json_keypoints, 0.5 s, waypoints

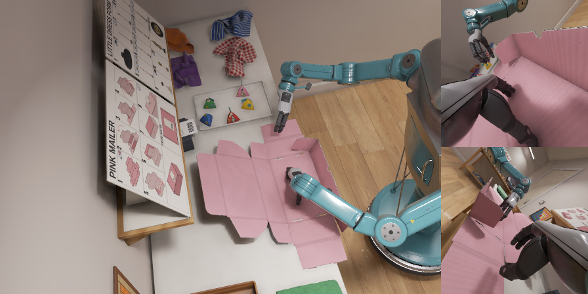R 619 -236 855, 34 23 -91, 27 90 33, 50, tips 15 14 124, 22 79 126, 4 79 126. L 617 22 794, 14 -3 -99, -1 100 -3, 96, tips 16 13 123, 21 -101 126, 4 -97 125. Base. Camera 821 822 2213, 3 -59 -80, -98 12 -12
{"right": {"points": [578.4, -264.3, 964.2, 609.5, -267.6, 843.1, 628.7, -204.5, 866.6], "thumb": [15.3, 14.0, 124.3], "index": [21.6, 79.0, 125.6], "middle": [4.4, 79.0, 125.7]}, "left": {"points": [601.2, 25.5, 913.3, 617.0, 80.4, 792.9, 617.9, -35.5, 796.1], "thumb": [16.1, 12.8, 122.8], "index": [20.7, -100.8, 125.7], "middle": [4.1, -97.5, 124.8]}, "base": [0.0, 0.0, 0.000]}

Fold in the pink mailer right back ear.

{"right": {"points": [642.0, -284.3, 961.0, 622.5, -258.5, 840.4, 675.3, -218.0, 860.5], "thumb": [15.3, 13.6, 124.3], "index": [21.5, 79.2, 125.6], "middle": [4.4, 78.9, 125.7]}, "left": {"points": [602.0, 22.6, 896.4, 616.4, 79.7, 777.3, 616.7, -34.4, 777.3], "thumb": [15.1, 7.4, 124.4], "index": [21.5, -101.4, 125.6], "middle": [4.4, -101.5, 125.8]}, "base": [0.0, 0.1, 0.000]}
